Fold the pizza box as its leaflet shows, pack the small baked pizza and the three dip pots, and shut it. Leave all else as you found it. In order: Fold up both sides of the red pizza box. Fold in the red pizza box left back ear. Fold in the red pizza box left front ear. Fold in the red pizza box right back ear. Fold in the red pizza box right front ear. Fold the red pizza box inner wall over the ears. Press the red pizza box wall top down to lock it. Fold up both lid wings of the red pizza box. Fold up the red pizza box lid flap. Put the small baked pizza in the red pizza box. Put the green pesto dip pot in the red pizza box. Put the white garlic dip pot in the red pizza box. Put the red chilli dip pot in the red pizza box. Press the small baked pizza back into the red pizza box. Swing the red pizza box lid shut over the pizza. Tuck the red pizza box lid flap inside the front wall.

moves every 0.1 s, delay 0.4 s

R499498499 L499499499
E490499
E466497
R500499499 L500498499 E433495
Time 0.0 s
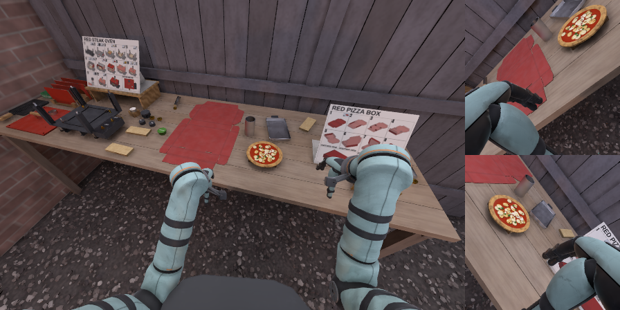C546 R566607326500600500508500600081t513490603i518589604m503589605e563621260 L477627333500600500492500400080t513510603i518411604m503411605e450625255 E504544

E402492
E380490
E373489
E382490
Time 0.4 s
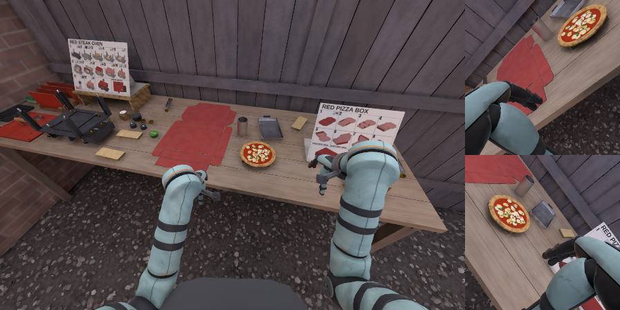C546 R558607331500600500500500600081t513490603i518589604m503589605e560621265 L468628331500600500500500400080t513510603i518411604m503411605e449625251 E499544

E407492
E442495
hold
hold
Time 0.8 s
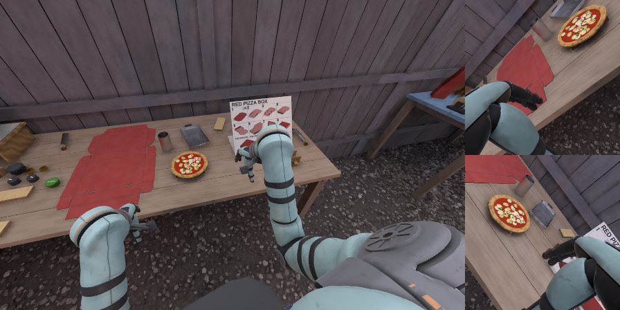C543 R501608348500600500452500588081t513490603i518589604m503589605e535622291 L423628305500600500548500412080t513510603i518411604m503411605e445626225 E470541

hold
hold
hold
hold
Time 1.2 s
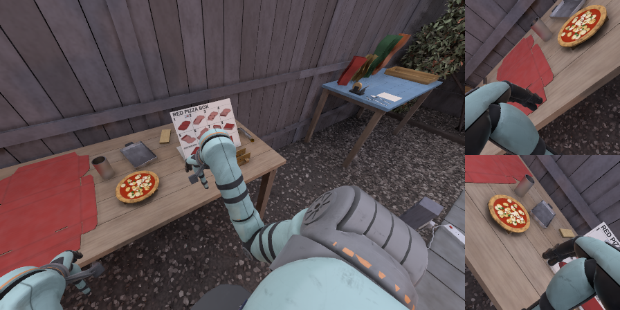C542 R471609345500600500431500572081t513490603i518589604m503589605e518623299 L406629283500600500569500428080t513510603i518411604m503411605e447627212 E455540

E501500
E512500
E535500
E565499
E596498
E623497
E642496
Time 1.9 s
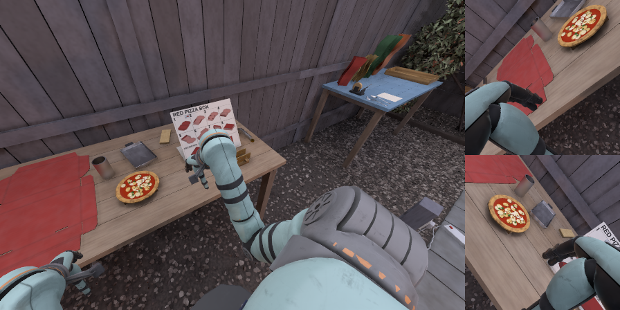C542 R473609346500600500432500574081t513490603i518589604m503589605e520623299 L407629285500600500568500426080t513510603i518411604m503411605e447627213 E457540

E654496
E656496
E649497
E633497
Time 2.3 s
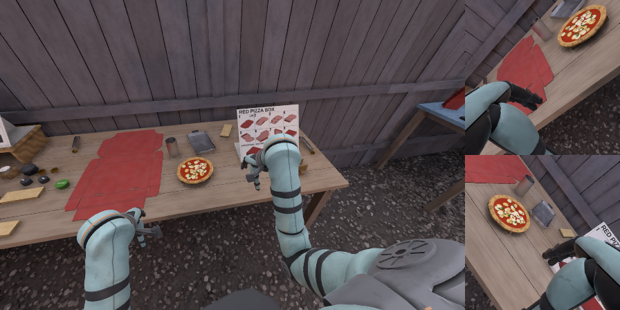C542 R523609344500600500469500595081t513490603i518589604m503589605e546623282 L438629317500600500531500405080t513510603i518411604m503411605e445627234 E481539

E610498
R499498499 E580498
E547499
hold
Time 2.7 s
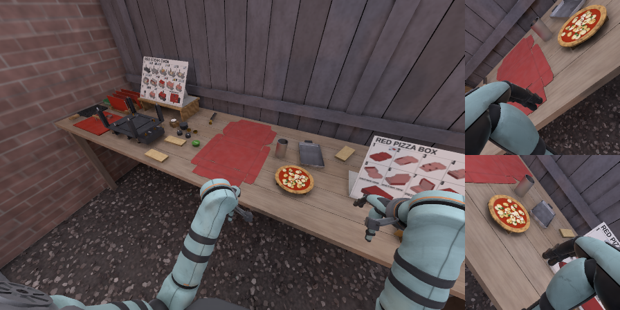C541 R589609302500600500535500594081t513490603i518589604m503589605e568623239 L505629334500600500465500406080t513510603i518411604m503411605e459627265 E520538

hold
hold
hold
hold
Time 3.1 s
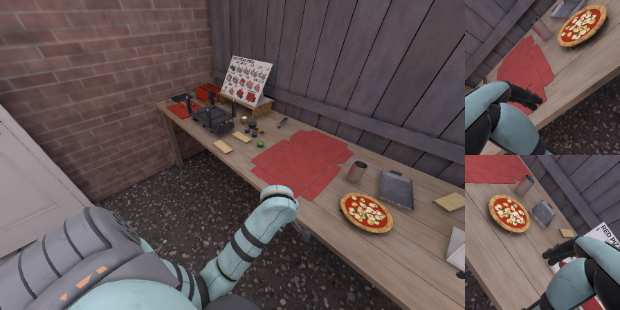C540 R608609268500600500563500577081t513490603i518589604m503589605e568623215 L538629325500600500437500423080t513510603i518411604m503411605e472627275 E538538

hold
R495489518500498500500e515493506 L504480510500502500500e511495520
R491480536500496500500e531484513 L510462520500504500500e522488539
R491478543500496500500e537478515 L512456525500504500500e525482545
R491478543500495500500e536475516 L512455525500504500500e524478545
R490477541501495500500e525475523 L511454523500505499500e522474544
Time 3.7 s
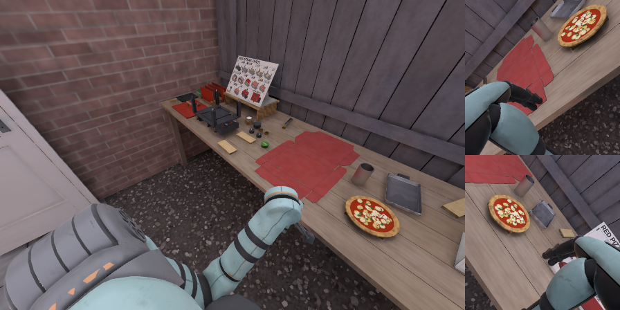C540 R609609265500600500565500576081t513490603i518589604m503589605e567623213 L541629324500600500435500424080t513510603i518411604m503410605e474627276 E540538

R489477540501495500500e519474526 L510454522500505499500e519471544
R488476540501495500500e518471526 L510454522501504500500e515467545
R490478538501496500500e512473526 L510457521501504500500e510465544
R494486523 L506473513e504477528
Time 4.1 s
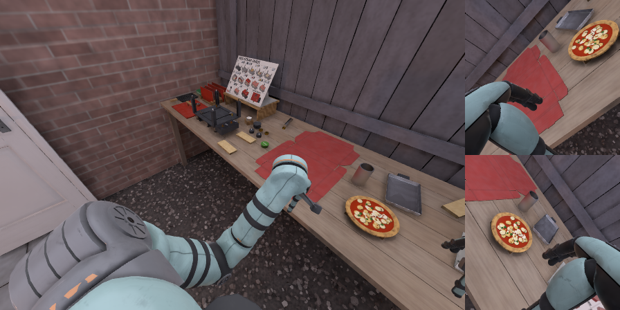C540 R605601282500600499560501580081t513490603i518589604m503589605e581614220 L546612333500600500430499429080t513510603i518411604m503410605e484620293 E540538

R497494507
L499497498
hold
R499498498
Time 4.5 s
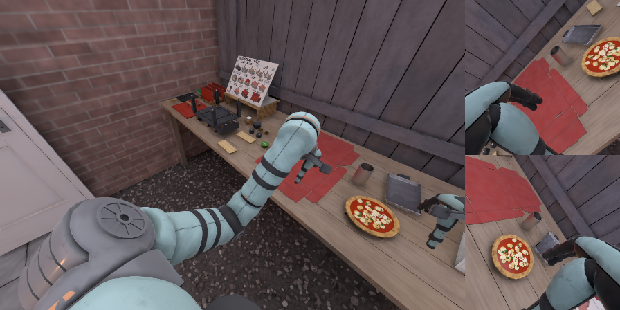C540 R602592300500600499555501583081t513490603i518589604m503589605e588602232 L552593343499600500425500434080t513510603i518411604m503410605e491606312 E540538

hold
R499498500
R498497499 L498498499
hold
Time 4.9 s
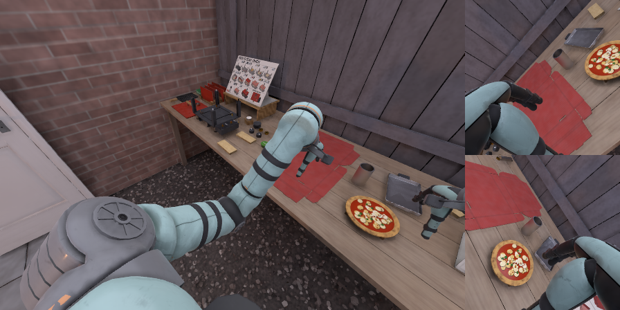C540 R601591302500600500555500584081t513490603i518589604m503589605e588601233 L552591345500600500425500434080t513510603i518411604m503410605e492604314 E540538

L499498498
hold
hold
B502503499
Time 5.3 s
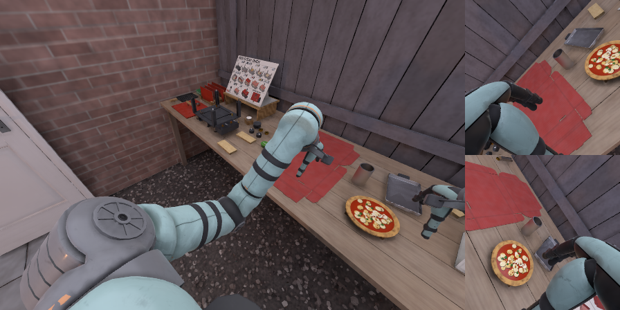C540 R601590302500600500555500584081t513490603i518589604m503589605e588601233 L552591344500600500425500434080t513510603i518411604m503410605e492604314 E540538

B506512497
B513523493
B519534490
B524543487
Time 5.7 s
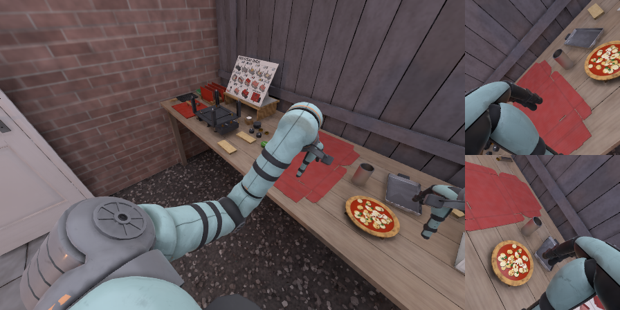C540 R601590302500600500555500584081t513490603i518589604m503589605e588601233 L552591344500600500425500434080t513510603i518411604m503410605e492604314 E540538

B527550486
B528552485
B528550485
R501498495 B526546487
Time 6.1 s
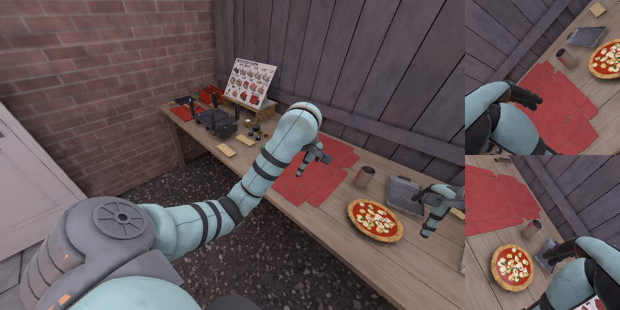C539 R601590303500600500555500584081t513490603i518589604m503589605e587601237 L552590346500600501425500434080t513510603i518411604m503410605e490604317 E540538

B521539489
B516529491
B510517495
hold
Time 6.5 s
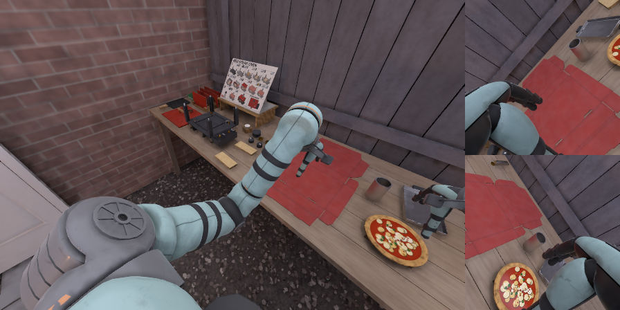C540 R601590302500600499555500584081t513490603i518589604m503589605e589601232 L552591344500600500425500434080t513510603i518411604m503410605e492604313 E540538

hold
B500500500
B501502499
B501503499
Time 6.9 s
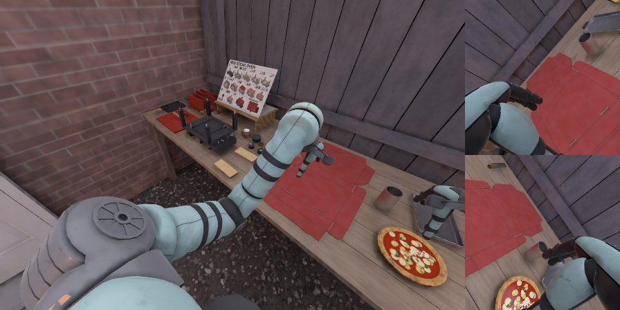C540 R601590301500600499555500584081t513490603i518589604m503589605e589601230 L552591343500600500425500434080t513510603i518411604m503410605e493604311 E540538

B502504499
B503505499
B503505498
B503505498
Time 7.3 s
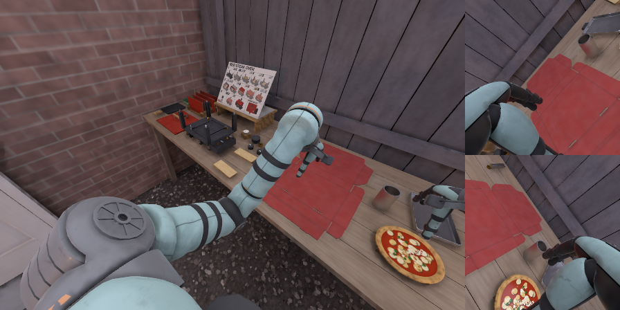C540 R601590302500600500555500584081t513490603i518589604m503589605e588601235 L552590345500600501425500434080t513510603i518411604m503410605e491604316 E540538

B503506498
B504507498
B504508498
B504508498
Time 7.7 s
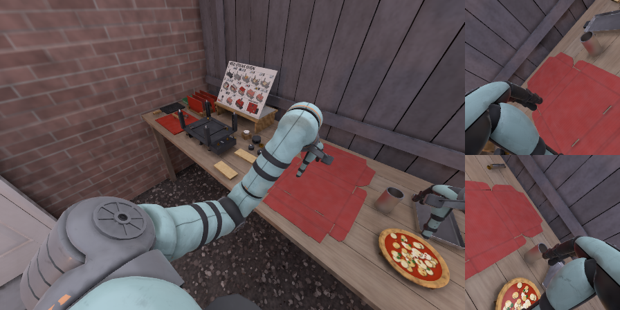C540 R601590302500600500555500584081t513490603i518589604m503589605e589601233 L552591344500600500425500434080t513510603i518411604m503410605e492604314 E540538

B505508498
B505509497
B505509497
B505509497
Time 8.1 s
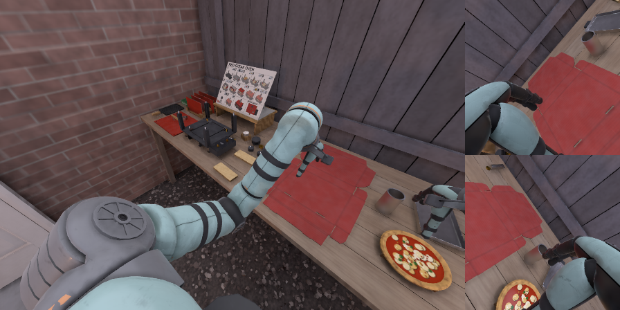C540 R601590302500600500555500584081t513490603i518589604m503589605e588601234 L552590344500600500425500434080t513510603i518411604m503410605e492604315 E540538

B505509498
B505510498
B505510497
B505509497
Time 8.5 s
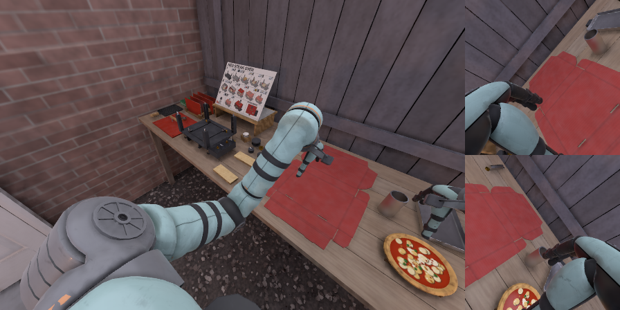C540 R601590302500600500555500584081t513490603i518589604m503589605e588601233 L552591344500600500425500434080t513510603i518411604m503410605e492604314 E540538

B505509497
B505509497
B504508498
B504508498
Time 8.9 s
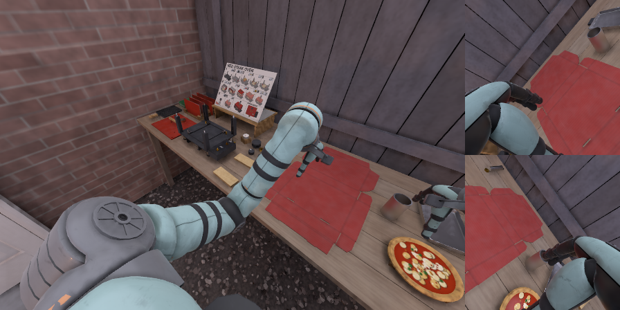C540 R601590302500600500555500584081t513490603i518589604m503589605e588601233 L552591344500600500425500434080t513510603i518411604m503410605e492604314 E540538

B504508498
B504507498
B504506498
B503506498
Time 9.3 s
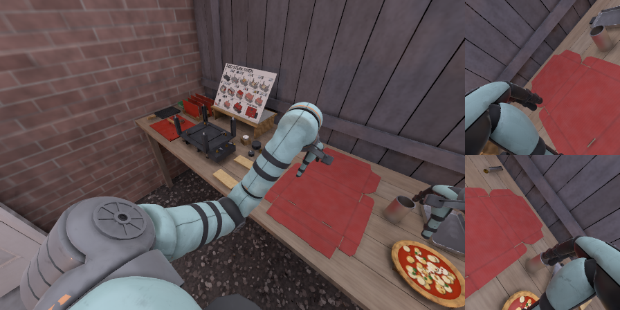C540 R601590302500600500555500584081t513490603i518589604m503589605e588601233 L552591344500600500425500434080t513510603i518411604m503410605e492604314 E540538

B503505498
B503505499
B502504499
B501503499
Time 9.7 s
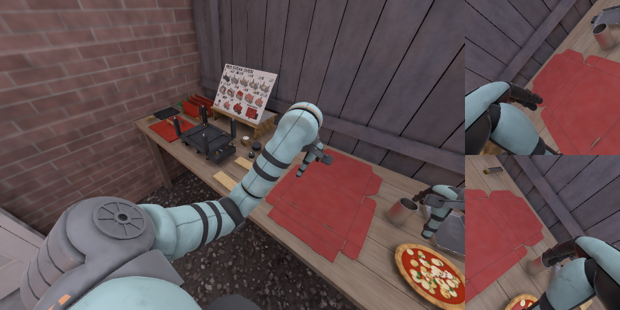C540 R601590302500600500555500584081t513490603i518589604m503589605e589601233 L552591344500600500425500434080t513510603i518411604m503410605e492604314 E540538

B501502499
B501502500
hold
hold
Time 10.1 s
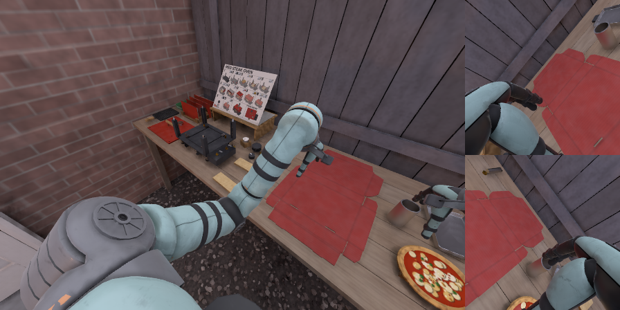C540 R601590302500600500555500584081t513490603i518589604m503589605e588601233 L552591344500600500425500434080t513510603i518411604m503410605e492604314 E540538

hold
hold
hold
hold
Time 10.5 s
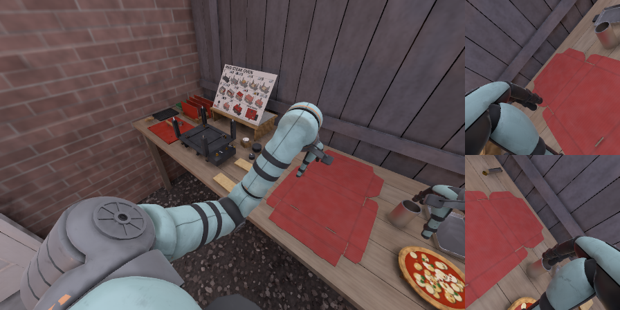C540 R601590302500600500555500584081t513490603i518589604m503589605e588601233 L552591344500600500425500434080t513510603i518411604m503410605e492604314 E540538

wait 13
E491512
E473538
E451569
E436590
E435591
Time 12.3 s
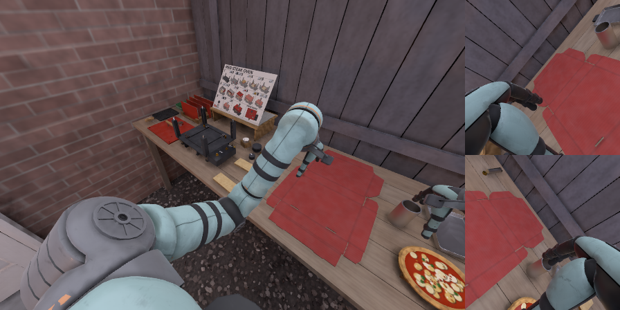C540 R601590302500600500554500584081t513490603i518589604m503589605e588601233 L552590344500600500425500434080t513510603i518411604m503410605e492604314 E540538

E449571
hold
hold
hold
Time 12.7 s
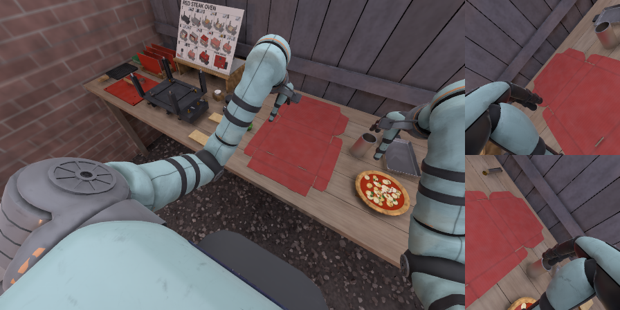C557 R583585327500600500535500594081t513490603i518589604m503589605e586595257 L526585358500600500441500419080t513510603i518411604m503410605e474598315 E528555

hold
hold
hold
hold
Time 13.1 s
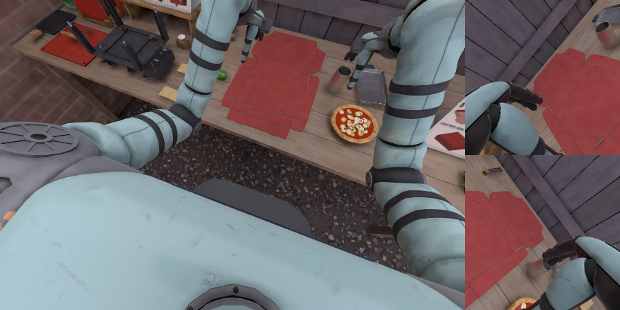C568 R569582341500600500522500598081t513490603i518589604m503589605e581592272 L508582364500600500453500412080t513510603i518411604m503410605e463595314 E520566

hold
B498501500
hold
hold
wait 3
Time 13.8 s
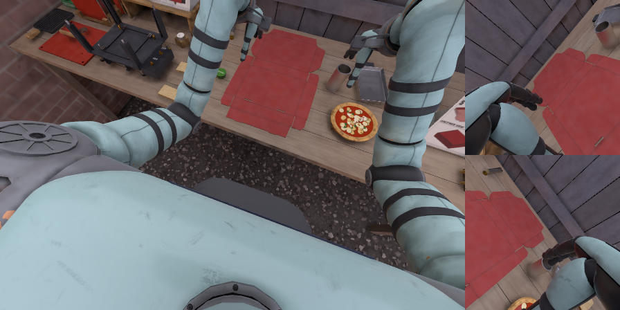C568 R569582341500600500522500598081t513490603i518589604m503589605e581592273 L508582364500600500453500412080t513510603i518411604m503410605e462595314 E520566

hold
hold
hold
hold
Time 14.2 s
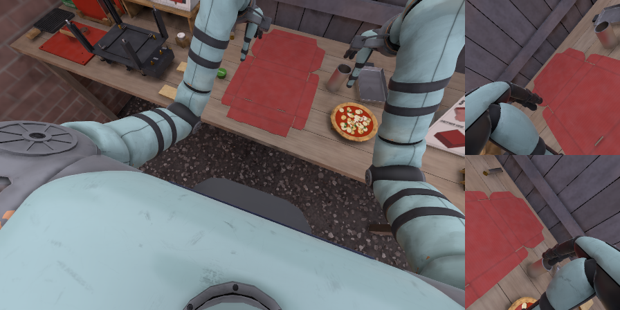C568 R569582342500600500522500598081t513490603i518589604m503589605e581592273 L508582364500600500453500412080t513510603i518411604m503410605e462595314 E520566

hold
hold
hold
hold
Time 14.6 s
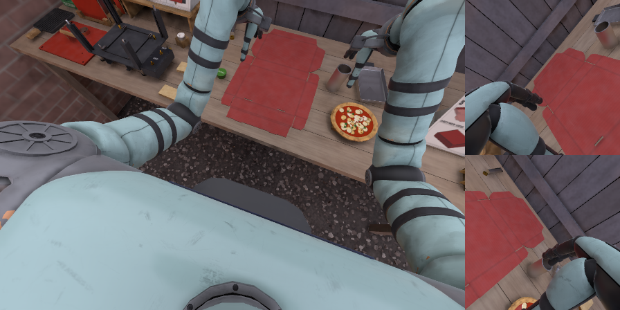C568 R569582341500600500522500598081t513490603i518589604m503589605e581592273 L508582364500600500453500412080t513510603i518411604m503410605e463595314 E520566

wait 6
E502500
E516498
E543495
E576491
E607487
E630484
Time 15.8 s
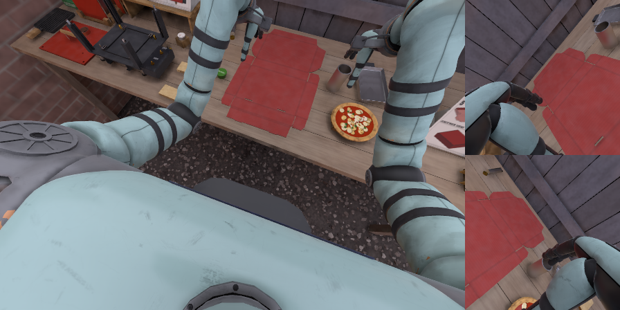C568 R570582341500600500522500597081t513490603i518589604m503589605e582592272 L509582364500600500452500412080t513510603i518411604m503410605e463595315 E520566

E642482
E640482
E626484
E601487
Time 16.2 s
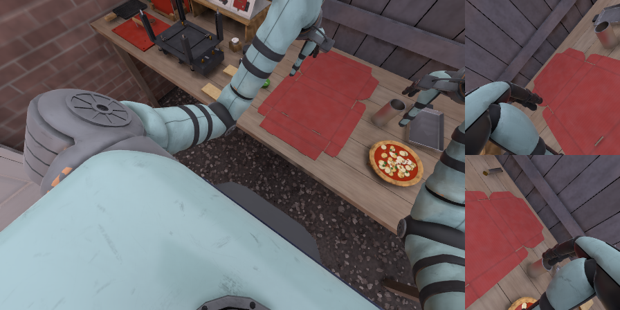C566 R595582317500600500548500588081t513490603i518589604m503589605e588593247 L543583355500600500430500428080t513510603i518411604m503410605e485596320 E536564

E566492
hold
hold
hold
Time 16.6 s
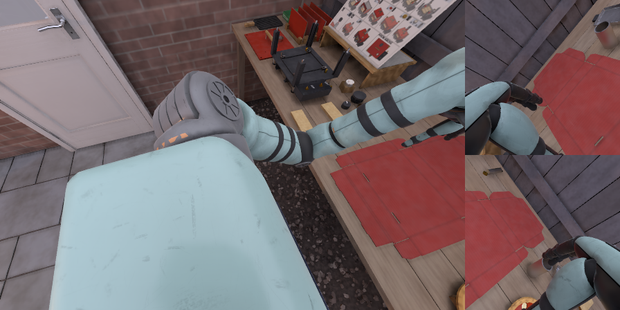C560 R624584236500600500592500539081t513490603i518589604m503589605e576594186 L607584299500600500401500487080t513510603i518411604m503410605e540597307 E574559

hold
hold
hold
hold
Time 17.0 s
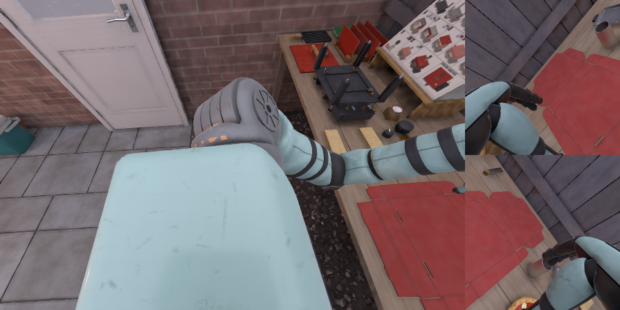C558 R623584214500600500597500523081t513490603i518589604m503589605e566595173 L616584279500600500400500504080t513510603i518411604m503410605e552598298 E584558

E493499
E474496
E447491
E416487
E388483
E365480
E349477
E341476
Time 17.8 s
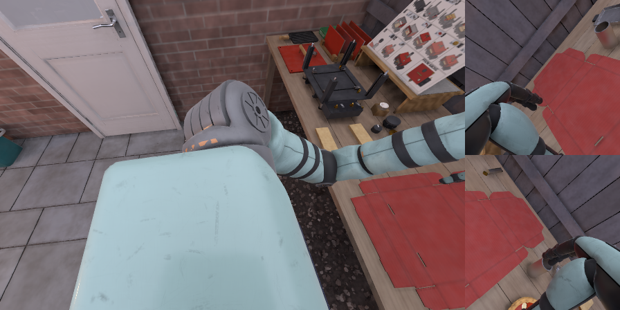C558 R624584226500600500595500532081t513490603i518589604m503589605e572595180 L611585290500600500400500494080t513510603i518411604m503410605e545598303 E578557

E341476
E350477
E366479
E390483
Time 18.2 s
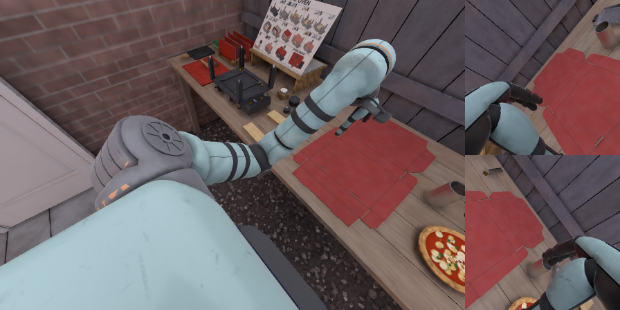C554 R609586292500600500564500577081t513490603i518589604m503589605e589596225 L565586340500600500418500443080t513510603i518411604m503410605e502599317 E547552

E419488
E452493
hold
hold
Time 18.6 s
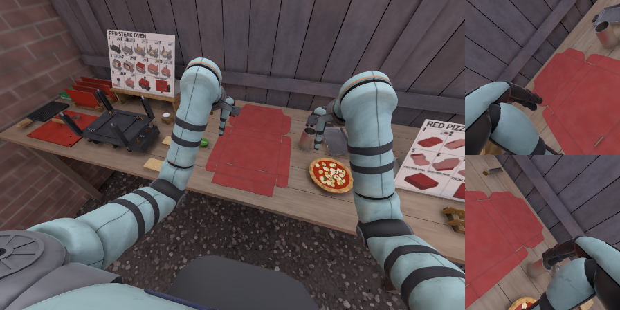C549 R547587348500600500503500600081t513490603i518589604m503589605e573598283 L483588358500600500471500404080t513510603i518411604m503410605e448601301 E509547

hold
hold
hold
hold
